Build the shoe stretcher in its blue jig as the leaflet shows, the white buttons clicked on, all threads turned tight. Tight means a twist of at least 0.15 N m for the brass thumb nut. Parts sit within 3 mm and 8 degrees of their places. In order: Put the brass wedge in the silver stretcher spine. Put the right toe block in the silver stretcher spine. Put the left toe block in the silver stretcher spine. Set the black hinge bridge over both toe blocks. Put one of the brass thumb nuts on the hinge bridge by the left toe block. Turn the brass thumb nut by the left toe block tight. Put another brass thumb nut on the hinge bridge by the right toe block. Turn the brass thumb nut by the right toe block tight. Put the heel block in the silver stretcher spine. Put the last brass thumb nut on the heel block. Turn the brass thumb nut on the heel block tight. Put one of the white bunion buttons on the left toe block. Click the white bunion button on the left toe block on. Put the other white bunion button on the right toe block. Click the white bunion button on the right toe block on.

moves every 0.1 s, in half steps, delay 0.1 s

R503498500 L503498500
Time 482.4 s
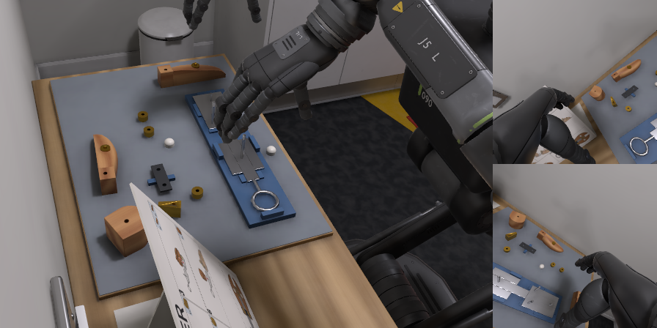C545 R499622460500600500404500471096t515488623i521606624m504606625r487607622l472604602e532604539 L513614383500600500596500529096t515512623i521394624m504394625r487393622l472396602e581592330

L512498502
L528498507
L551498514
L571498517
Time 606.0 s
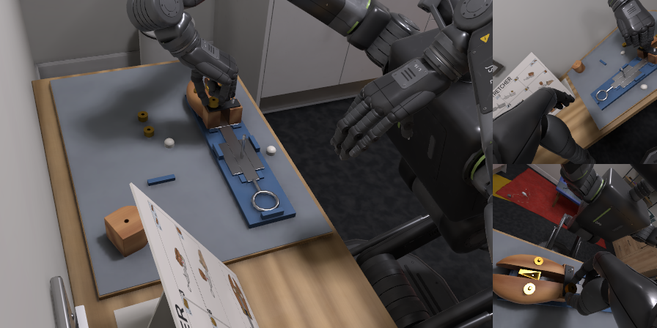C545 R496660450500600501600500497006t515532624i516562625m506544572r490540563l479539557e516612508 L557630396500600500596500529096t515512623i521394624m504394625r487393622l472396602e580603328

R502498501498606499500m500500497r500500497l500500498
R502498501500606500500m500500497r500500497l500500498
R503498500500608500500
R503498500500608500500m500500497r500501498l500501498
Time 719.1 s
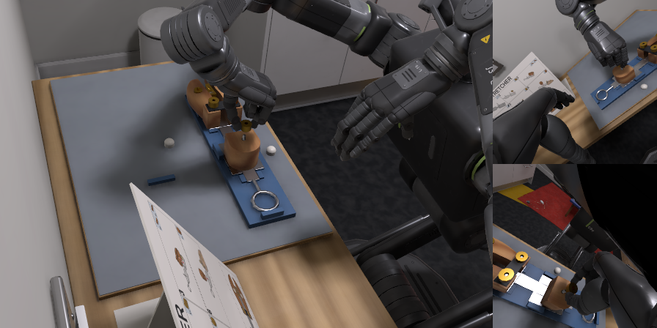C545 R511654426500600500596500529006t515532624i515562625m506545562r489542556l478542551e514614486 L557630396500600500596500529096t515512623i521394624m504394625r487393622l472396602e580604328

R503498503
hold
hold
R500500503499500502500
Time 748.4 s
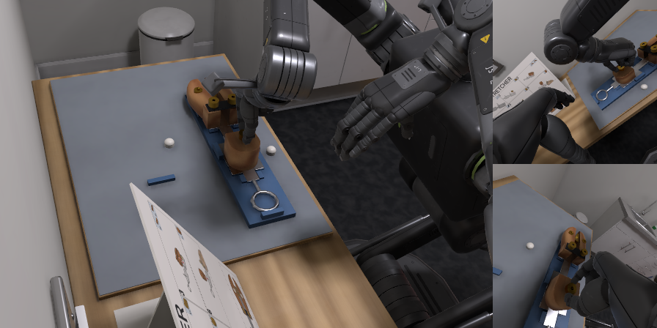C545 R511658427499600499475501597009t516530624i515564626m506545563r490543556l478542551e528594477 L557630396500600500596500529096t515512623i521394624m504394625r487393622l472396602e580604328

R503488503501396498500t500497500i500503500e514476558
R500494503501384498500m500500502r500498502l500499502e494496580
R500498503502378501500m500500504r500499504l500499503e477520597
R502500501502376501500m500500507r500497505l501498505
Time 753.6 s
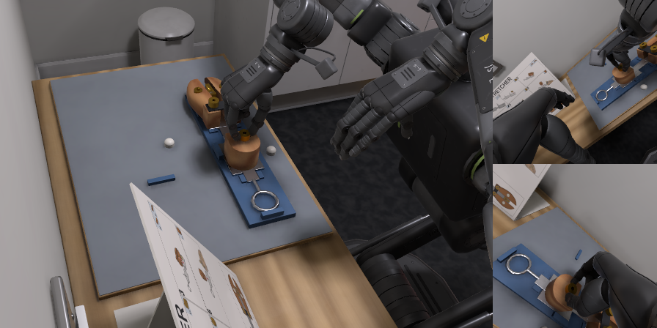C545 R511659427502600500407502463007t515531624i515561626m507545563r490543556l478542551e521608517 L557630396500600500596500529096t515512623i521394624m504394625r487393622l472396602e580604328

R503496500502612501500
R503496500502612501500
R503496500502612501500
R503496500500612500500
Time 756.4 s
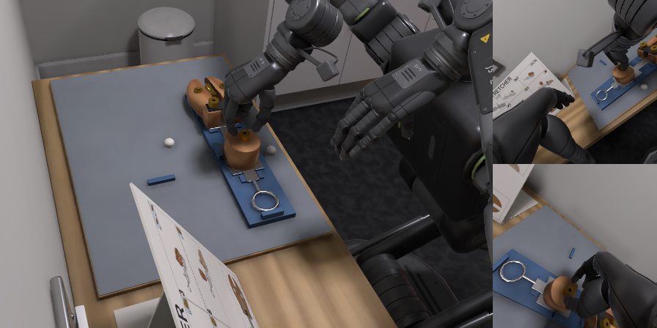C545 R511656426500600501409501458013t515527624i515567626m506543573r490540563l478539557e526599513 L557630396500600500596500529096t515512623i521394624m504394625r487393622l472396602e580604328

R499498502497386500500r500500502l500500502
R500498500498390499500r500500502
R500498500498392499500e464602515 Le501500498
R500500500498390499500e455610489
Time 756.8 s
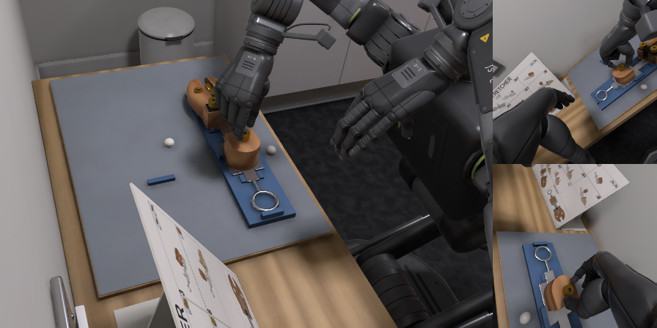C545 R511656427500600501462501408013t515527624i515567626m506543574r490540565l478539559e523614526 L557630396500600500596500529096t515512623i521394624m504394625r487393622l472396602e580604328

R500504503500386500500
R502504501500382500500
R503506500500382500500
R504508498500390500500
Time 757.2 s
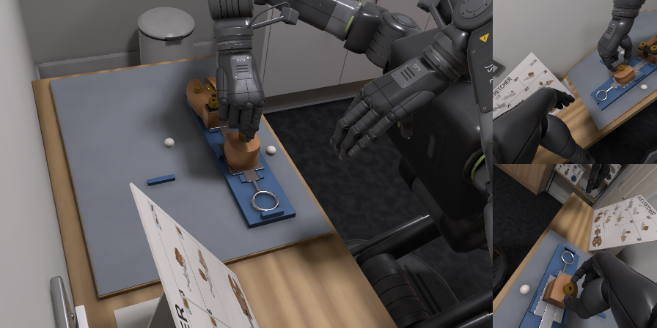C545 R511657427499600500534500406013t515527624i515567626m506543574r490540566l478539559e515631522 L557630396500600500596500529096t515512623i521394624m504394625r487393622l472396602e580603328

R504510498500412500500e476520431
R503510500500438500500e485508449
R502504501500468500500
hold
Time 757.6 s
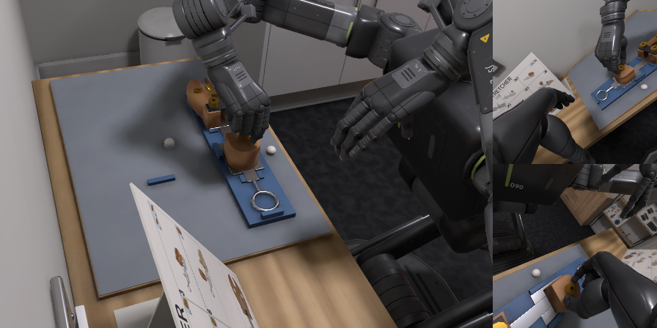C545 R511659427500600499577500436013t515527624i515567626m506543574r490540566l478539559e510635510 L557630396500600500596500529096t515512623i521394624m504394625r487393622l472396602e580603328

hold
Rt500501500i500497499
Rt500504500i500494499
R503498500i500495500
Rt500504500i500496500
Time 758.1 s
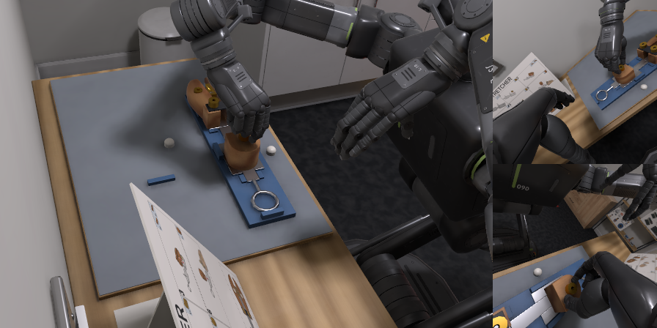C545 R511659427500600499578500437011t515528624i515565625m506543574r490540566l478539559e510636509 L557630396500600500596500529096t515512623i521394624m504394625r487393622l472396602e580603328

Rt500499500i500499500
R502498501500512500500t500503499i500496499l501500500
R500500500500530500500t500508498i501492498m500500497r500501498l501501498
R502498501502556501500t501511497i502489497r500500497
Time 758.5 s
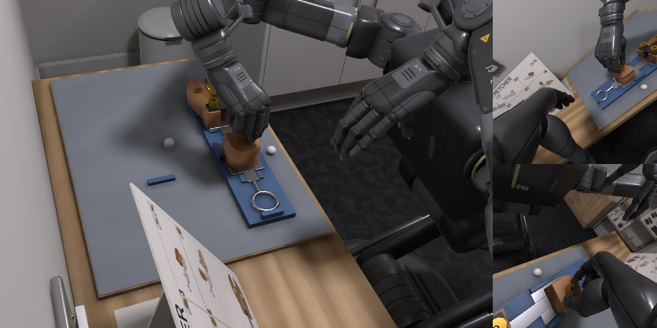C545 R511659426500600500577500436009t515529624i515563626m506543574r490540566l478539559e510636509 L557630396500600500596500529096t515512623i521394624m504394625r487393622l472396602e580603328

R502498501500576500500m500500497r500500497l501500497
R502498501500594500500t502511497i502489496m500500497r500500497l500500498
R502498501500602500500m500500497r500500497l500500498
R502498501500608500500i501489497m500500497r500500497l500500498
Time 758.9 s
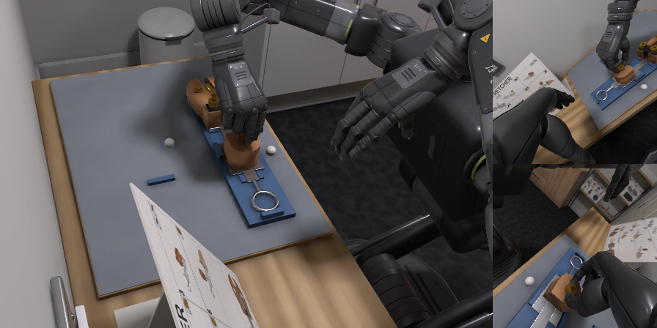C545 R511659427500600501542501409007t515531624i516562625m506544570r490540562l479540556e513634519 L557630396500600500596500529096t515512623i521394624m504394625r487393622l472396602e580603328

R502498501500608500500m500500497r500500497l501501498
R503498500499610502500
R503498500499608502500m500500497r500501498l500501498
R503498500499602502500
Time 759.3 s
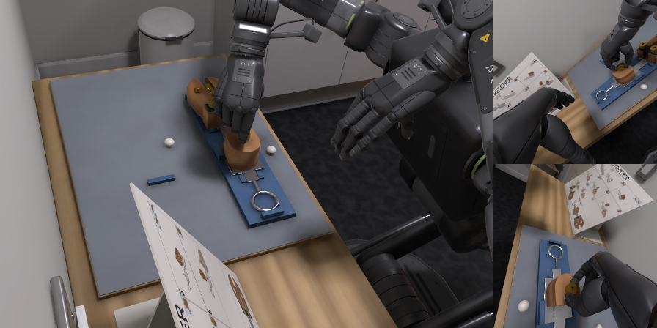C545 R511659427500600501473501404007t515531624i515562625m507544566r490540559l479541553e518627526 L557630396500600500596500529096t515512623i521394624m504394625r487393622l472396602e580603328

R503498500500594500500
R503498500500578500500m500501498r500501498l500501499
R503496500500560500500
R503498500500534500500
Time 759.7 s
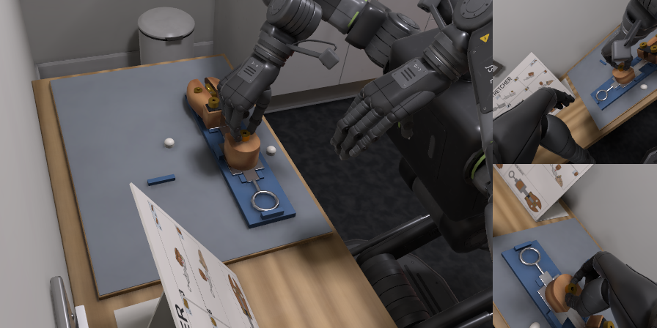C545 R511659427500600500423500437007t515531624i515561625m507544564r490541557l478541552e518618521 L557630396500600500596500529096t515512623i521394624m504394625r487393622l472396602e580603328

R503498500500516500500r499502499
hold
hold
Rt504513497i502488496
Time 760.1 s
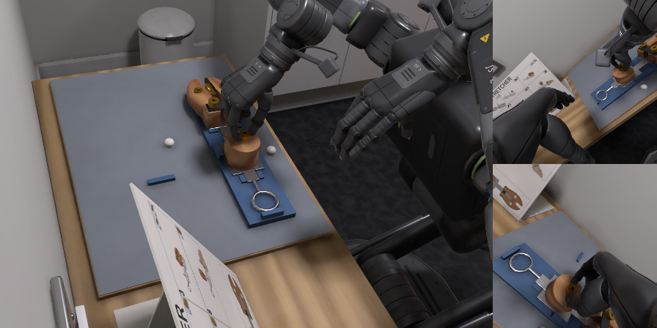C545 R511659427500600500414500450007t514531624i515562626m507545563r490543556l478542551e518616517 L557630396500600500596500529096t515512623i521394624m504394625r487393622l472396602e580603328

R503498500500508500500t505521493i504479492m500500501r500499501
R503498500500520500500t505530488i505472487
R503498500500528500500i505471486
R501498498500530500500t506530487i504471486r500501500
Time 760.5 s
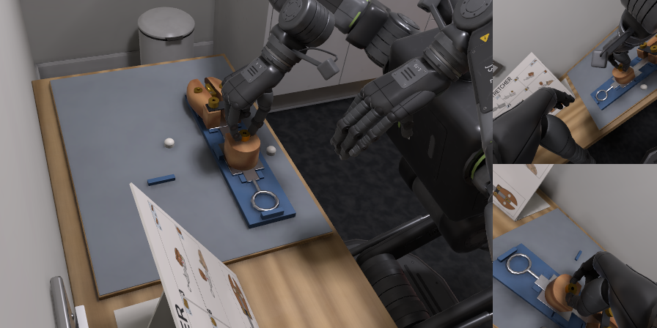C545 R511659427501600499410500456006t513532624i517561625m507545563r490542556l478542551e518615516 L557630396500600500596500529096t515512623i521394624m504394625r487393622l472396602e580603328

R501498498500530500500m500500499
R502496501500532500500t508530487r500501499e503476471
R502498501500532500500
R503498500502530501500
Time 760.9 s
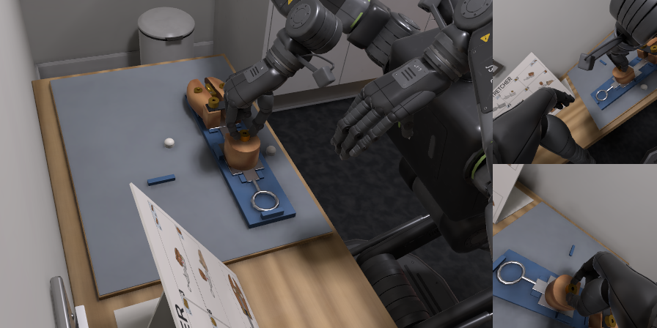C545 R511659427501600499403500475006t514532624i516561625m507545563r490543556l478542551e517612511 L557630396500600500596500529096t515512623i521394624m504394625r487393622l472396602e580603328

R503498500502530501500
R503498500500530500500
R503498500500526500500
R503498500500518500500
